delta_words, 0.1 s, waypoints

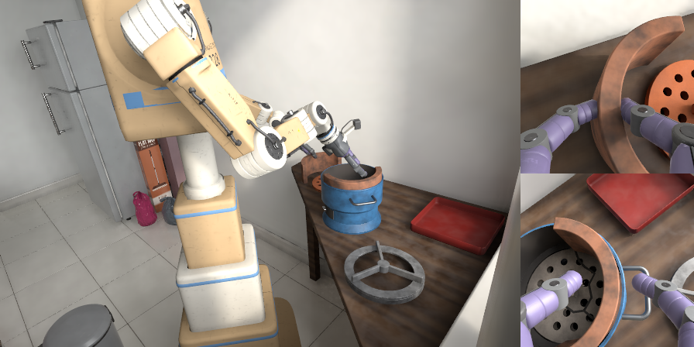R 248 445 906, 60 78 17, 7 16 -98, 42, tips 0 -30 146, 0 29 147. L 169 599 1387, 62 78 6, 34 -20 -92, 11, tips 0 15 145, 0 -12 145. Base. Camera 682, -5 43 90, 99 11 0

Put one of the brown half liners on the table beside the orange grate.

R down 1 close 6t500504501i500495500 L up 1 tipaway 0 close 11t500472484i500539474 B500499500
